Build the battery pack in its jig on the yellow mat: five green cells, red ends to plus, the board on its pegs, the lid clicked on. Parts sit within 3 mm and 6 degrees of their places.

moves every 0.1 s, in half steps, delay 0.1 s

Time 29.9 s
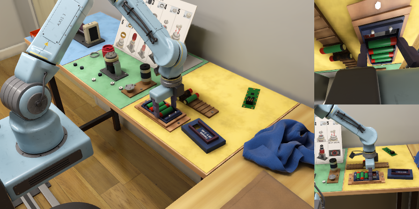C537 R501672474500600501423500436069e447571507

hold
hold
hold
R502492501
R504482502
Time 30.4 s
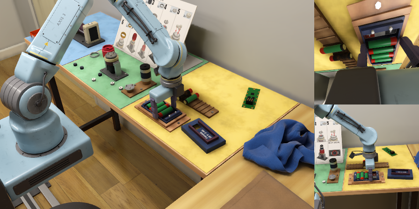C537 R501672474500600501423501436068e447571506

R505472504e488494503
R508468506500500500503
R523474517
R540484529
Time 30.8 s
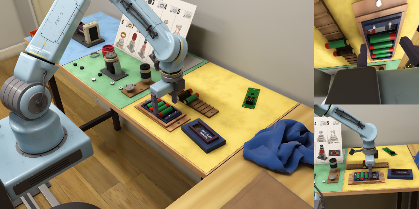C537 R503666475500600501423501436071e445569507

R559496544
R571502552
R572504555
R564504549
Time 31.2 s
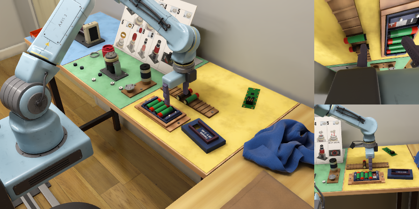C537 R516665485500600501423500436071e450577510

R545502536
R529502522
R513500510
hold
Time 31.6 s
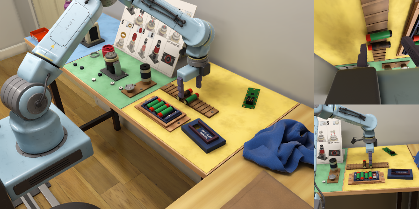C537 R525665492500600501423500436071e454581512

hold
hold
R499510497e501510507
R499520497500498500500
